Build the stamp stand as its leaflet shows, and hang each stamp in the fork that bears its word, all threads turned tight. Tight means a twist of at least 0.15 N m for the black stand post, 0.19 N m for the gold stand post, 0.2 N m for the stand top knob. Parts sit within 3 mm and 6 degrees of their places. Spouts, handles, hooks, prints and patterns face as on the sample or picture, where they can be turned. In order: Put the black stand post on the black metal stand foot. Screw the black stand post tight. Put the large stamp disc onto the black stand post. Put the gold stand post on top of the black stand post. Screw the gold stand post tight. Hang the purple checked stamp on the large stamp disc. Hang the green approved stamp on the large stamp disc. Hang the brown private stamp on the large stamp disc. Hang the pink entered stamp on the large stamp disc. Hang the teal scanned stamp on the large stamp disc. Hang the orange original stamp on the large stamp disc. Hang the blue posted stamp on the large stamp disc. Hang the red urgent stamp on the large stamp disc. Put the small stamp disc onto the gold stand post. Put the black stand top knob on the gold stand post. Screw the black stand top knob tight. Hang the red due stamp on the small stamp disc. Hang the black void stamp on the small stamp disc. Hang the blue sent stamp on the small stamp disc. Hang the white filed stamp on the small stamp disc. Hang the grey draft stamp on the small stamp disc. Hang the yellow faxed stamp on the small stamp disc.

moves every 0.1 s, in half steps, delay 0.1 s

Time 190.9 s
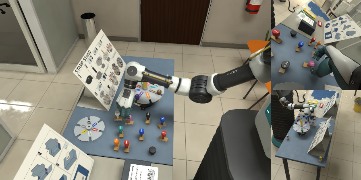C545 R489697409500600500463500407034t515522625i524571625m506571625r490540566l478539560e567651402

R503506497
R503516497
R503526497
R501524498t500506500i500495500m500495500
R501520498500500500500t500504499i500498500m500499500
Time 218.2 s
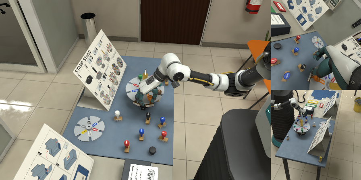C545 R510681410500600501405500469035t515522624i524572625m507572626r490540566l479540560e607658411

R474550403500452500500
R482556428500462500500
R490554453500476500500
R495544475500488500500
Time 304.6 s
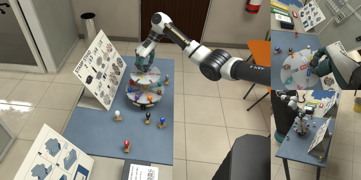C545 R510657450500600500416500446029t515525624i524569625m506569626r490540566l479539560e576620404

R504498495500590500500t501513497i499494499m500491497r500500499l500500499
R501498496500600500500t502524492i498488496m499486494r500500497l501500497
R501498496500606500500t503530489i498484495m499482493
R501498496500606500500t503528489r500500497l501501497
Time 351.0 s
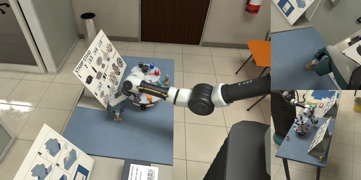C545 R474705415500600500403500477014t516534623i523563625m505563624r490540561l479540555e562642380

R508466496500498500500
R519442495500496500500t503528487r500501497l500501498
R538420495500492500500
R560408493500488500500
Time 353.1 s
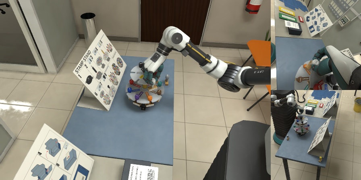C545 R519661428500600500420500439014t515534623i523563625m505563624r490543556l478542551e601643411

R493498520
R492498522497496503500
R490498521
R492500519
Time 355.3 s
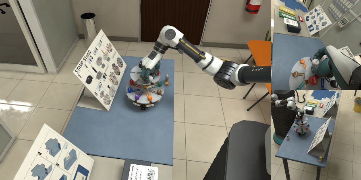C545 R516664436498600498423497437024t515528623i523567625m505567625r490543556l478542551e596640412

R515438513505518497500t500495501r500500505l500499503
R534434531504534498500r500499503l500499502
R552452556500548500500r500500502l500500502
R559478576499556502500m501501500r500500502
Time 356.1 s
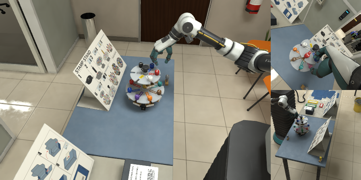C545 R531656459500600500401500490035t515522624i524571625m507572625r490541564l478540557e619629424

R537576571500572500500
R535586564503570500500r500499501l501500501
R535594558503568500500
R534596552501566498500
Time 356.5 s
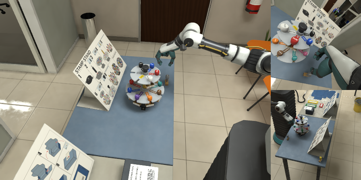C545 R539671474500600500407500537035t515522624i524571625m507572625r490540566l479540559e628630422

R531594547500560500500
R528588539501552498500
R519572527501538498500
R514558517501526498500
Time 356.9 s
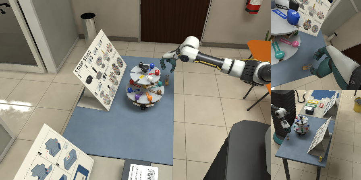C545 R545689483500600499428500570035t515522624i524571625m507572625r490540566l479540559e625640415

R506538508503516500500
R503524503
R500510497500502500500
hold
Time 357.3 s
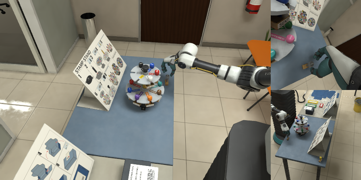C545 R546697485500600500436500576035t515522624i524571625m507572625r490540566l479540559e621645411

hold
hold
R500506497
R500516497
R500524497
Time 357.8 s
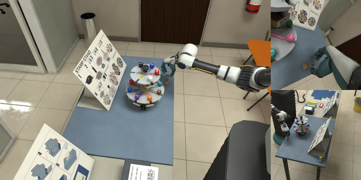C545 R547699485500600500435500576035t515522624i524571625m507572625r490540566l479540559e620645411

R498524496t500505500i500495500m500495500
R500520497t500503500i500498500m500499500
R500514497t501513498i499494499m499494499r500501498l500500499
R501508498t500504500i500496500m500496500r499500500l500499500
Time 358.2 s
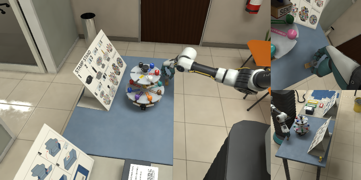C545 R546703485500600500435500576028t515525624i524568625m507569625r490540566l479540559e618647409

R500502497t500502501r500500501
Rt499495501i500497501m500497501
R500498497i500496500m500496500
Rt500501500i500498500m500498500
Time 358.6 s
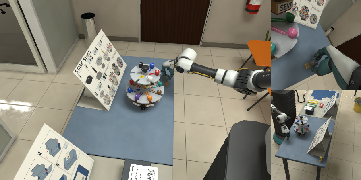C545 R546705485500600500435500576021t515528625i523563626m506564625r490540566l479539559e617647408

Rt501517496i499494498m500495498r500500498l500501499
Rt503529490i498488496m499489495r500500497l501500497
R500486497t504534485i498484493m499485492r500500497l501501497
R494466498i498483493r500500497
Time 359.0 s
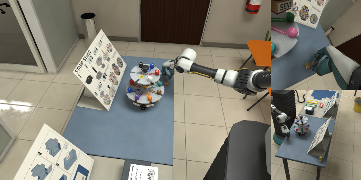C545 R546705485500600500435500576015t515532624i523562625m506562625r490540564l479539557e617647408

R480442499500502500500i497482493m499484492r500500497l500500498
R459420497t503531486i496483493r500500497l500500498
R434410494500504500500t503529488i496484494m499485493r500500497l500500498
R414408493500504500500t503527489i497484494m500486494r500500497l500501498
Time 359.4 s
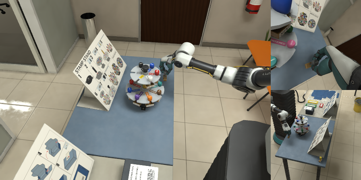C545 R541693485500600500436500577014t515533624i524561625m505562624r490540560l479540554e616646410

R401414490501506498500t503525490i498485494m501487494l500501498
R394418490501508498500t502524491i498486495m501488495r500501498l500501498
R389426486500510500500t502522492i498487495m500489495
R387432479500512500500t502521493i498488496l500501499
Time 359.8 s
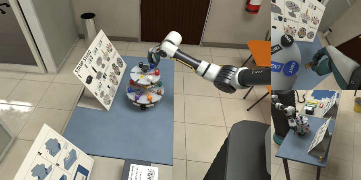C545 R521677484500600500440500580015t515532624i524561625m506562625r491541557l478541552e596643409

R389440467500512500500t502520493m499490496r499501499
R390444457502512501500i498489496
R396448444t502521493r499501499
R403452426501500498500t502523491i498487495m500489495r500502499
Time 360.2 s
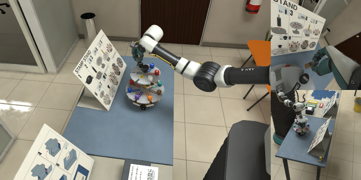C545 R499666478500600499447500585015t515532624i524561625m505562625r490542557l478542551e571634403

R421458413501494498500t502524491m500488495
R446470405500490500500
R477484413502492501500t503525490i497487495
R504500430
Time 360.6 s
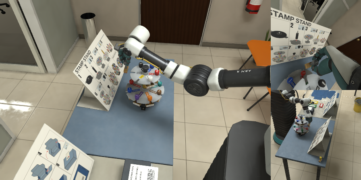C545 R484659461501600500443500582014t515532624i524561625m506562625r490543556l478542551e559630394

R517506454500498500500
R521506475
R515502489
hold
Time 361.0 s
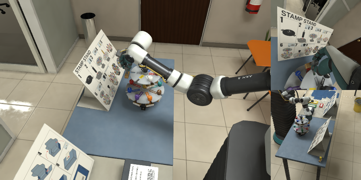C545 R487661453500600500442500582014t515532624i524561625m506562625r490543556l478542551e562637388

R503498497t502524491
hold
hold
R508498494500498500500
R516498493502496501500t502523492m500489495
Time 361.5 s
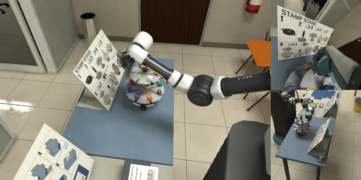C545 R487661453501600500442500582015t515532624i524561625m506562625r490543556l478542551e563638388

R525498492502494501500
R528498492t502522492i498488496
R528498492
R525500492
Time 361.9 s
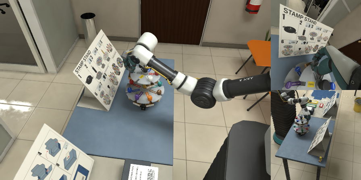C545 R492662452500600501440499580015t515532624i524561625m506562625r490543556l478542551e566642388

R521500494
R517504496
R510504498
R505508497
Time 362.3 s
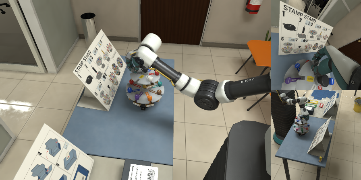C545 R495663451500600501440499580015t515532624i524561625m506562625r490543556l478542551e570645388

R503506497
R501504496t502517495i498491497m500492497
R501502496t500506499i499497499m500497499
Rt500499500i500501500m500501500
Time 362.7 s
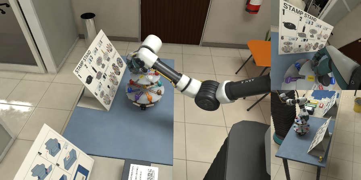C545 R496664451500600501440499580015t515531624i524561625m506562625r490543556l478542551e571646388

Rt500497500i500503500m500503500
Rt500496500i500505500m500505500
Rt500494500i500506500m500506500r500498504l501498502
Rt501494500m500504500r500499503l501497503
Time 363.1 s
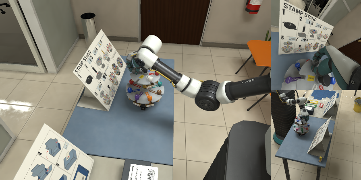C545 R496664451500600501440499580022t514529624i524565625m506567625r490543556l478542551e571646388

Rt501494500m500501500r500498506l500498505
Rt501495500r500500504
Rt500495501r500500504l500500503
Rr500500502
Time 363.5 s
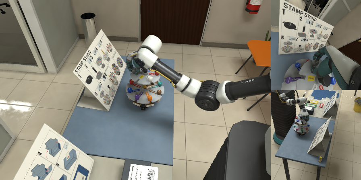C545 R496664451500600501440499580029t515524624i524569625m506569625r490541563l478539557e571646388

Rt500497501r500500502l501500502
Rr500500502
Rt500498501l500500502
R498490496500498500500t500495501i500503500m500503500r500499501l500500501
R495474491500492500500r500499501
R495456481500484500500t500497500
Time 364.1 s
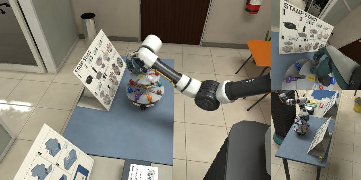C545 R495664451500600500439500579034t515521625i524571625m506570625r490541566l479539559e571645388

R504444464500474500500t500501499
R528448451500470500500t500503499
R560460438500468500500
R590476437500470500500t500501500
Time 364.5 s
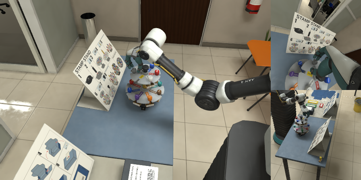C545 R498654444500600500426500568035t515521624i524572625m506572625r490540566l479539559e571646389

R609486445498474499500
R618496465498482499500
R615506487
R609518507
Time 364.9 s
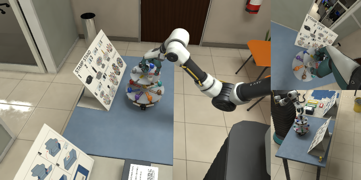C545 R519653435500600501417499555035t515522624i524572625m506572625r490540566l479539559e592654393

R600536521498506499500
R592552527497514500500
R583572528497520500500
R576584527500522500500
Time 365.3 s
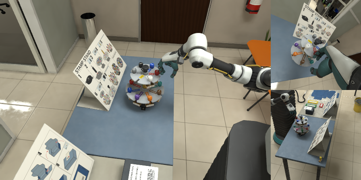C545 R539661440500600500420500560035t515522624i524572625m506572625r490540566l479539559e628645410

R563586524500522500500
R550578521500522500500
R537566518500518500500
R528552513500514500500
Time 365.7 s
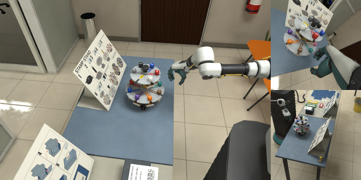C545 R551678445500600500430500571035t515522624i524572625m506572625r490540566l479539559e647633413

R518532507500508500500
R510518503500506500500
R504506501
hold
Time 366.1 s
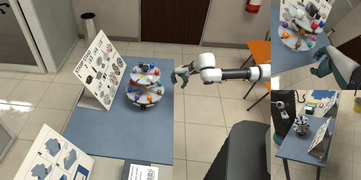C545 R555684446499600500434500575035t515522624i524572625m506572625r490540566l479539559e650635410

R498498499501500498500
hold
hold
hold
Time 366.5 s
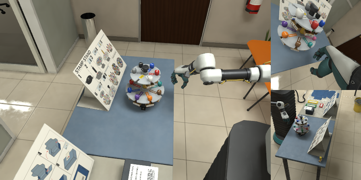C545 R555684446500600500434500575035t515522624i524572625m506572625r490540566l479539559e650635410

hold
R497498497
R494500498
hold
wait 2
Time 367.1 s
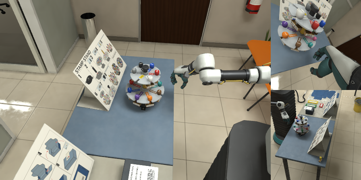C545 R554685446500600500434500575035t515522624i524572625m506572625r490540566l479539559e650637409

hold
B500499501
B499497502
B498495504
B497493506
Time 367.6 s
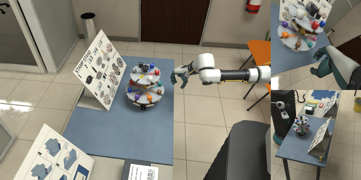C545 R554685447500600500434500575035t515522624i524572625m506572625r490540566l479539559e650637409

B497491507
B496489509
B496487510
B495485512
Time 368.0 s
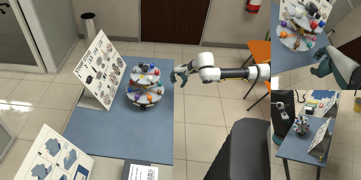C545 R554685449500600500432500573035t515522624i524572625m506572625r490540566l479539559e650637413

R497496497 B494483514
B493481515
B493479516
B493477518
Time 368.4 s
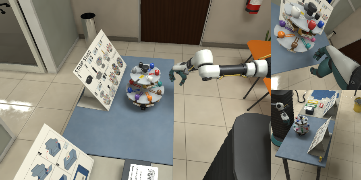C545 R553684453500600500429500571035t515522624i524572625m506572625r490540566l479539559e651637421

B492475520
B491474521
B491473522
B491471524
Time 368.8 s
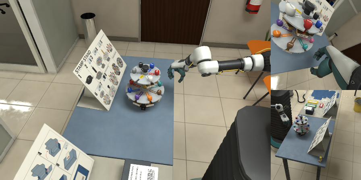C545 R552685458500600500425500566035t515522624i524572625m506572625r490540566l479539559e651637432

B490469525
B489467526
B489466527
B489465528
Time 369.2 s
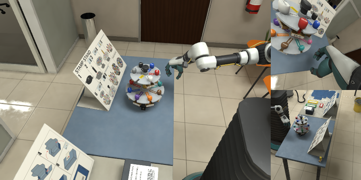C545 R550684465500600500420500560035t515522624i524572625m506572625r490540566l479539559e651637446

B488464529
B488463530
B488461531
B487460531
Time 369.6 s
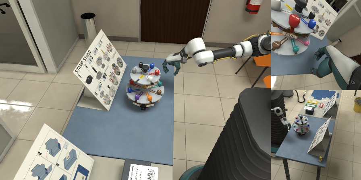C545 R547684473500600500415500553035t515522624i524572625m506572625r490540566l479539559e649637462

B487459532
B487459533
B487458534
B486458534
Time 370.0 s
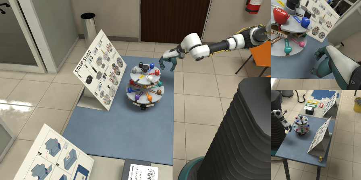C545 R543684481500600500411500545035t515522624i524572625m506572625r490540566l479539559e646637480

B486457534
B486456535
B486456535
B486456536
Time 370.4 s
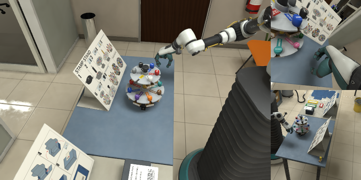C545 R538684489500600500406500535035t515522624i524572625m506572625r490540566l479539559e640637499

B486455536
R498498496 B486455536
B486455535
B486455536
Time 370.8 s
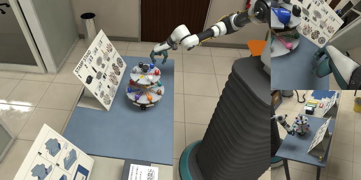C545 R532684497500600500403500525035t515522624i524572625m506572625r490540566l479539559e632637517

B486455536
B486456535
B486456535
B486457535
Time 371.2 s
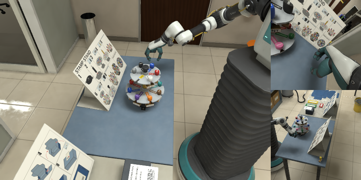C545 R525684505500600500401500515035t515522624i524572625m506572625r490540566l479539559e623637535

B486458534
B486458533
B487458533
B487460532
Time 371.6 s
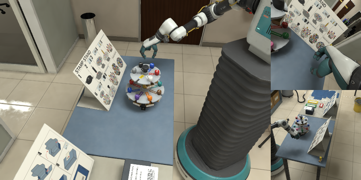C545 R517684511500600500400500505035t515522624i524572625m506572625r490540566l479539559e612637551

B487461531
B488462531
B489463530
B489464529
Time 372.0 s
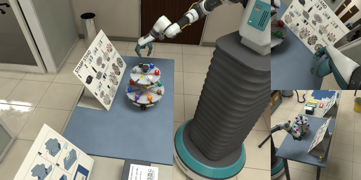C545 R510684516500600500400500496035t515522624i524572625m506572625r490540566l479539559e600637565

B488465528
B489467526
B489468525
B490469524
